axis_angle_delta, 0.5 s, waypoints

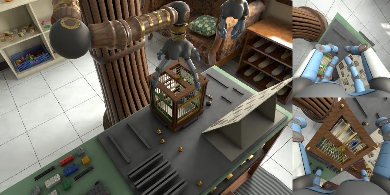R 480 -1 301, 1 0 -100, 100 0 1, 195, tips 0 -128 166, 128 0 166, 0 129 167, -129 0 166. L 460 363 340, 0 0 -100, 9 100 0, 36, tips 0 28 179, 28 0 179, 0 -28 179, -28 1 178. Base. Camera 1054 -528 973, -58 35 -73, 58 81 -7

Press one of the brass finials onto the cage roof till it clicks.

right position: -0.4 -5.8 5.1; thumb: 0.0 1.9 1.3; index: -2.2 0.0 1.3; middle: 0.0 -2.4 1.3; ring: 2.4 0.0 1.3
left position: 0.0 0.0 0.0; gripper: 3.6; index: 0.0 -0.1 -0.1; middle: 0.1 0.0 -0.1; ring: -0.1 0.0 0.0
base: 0.0 0.0 0.0
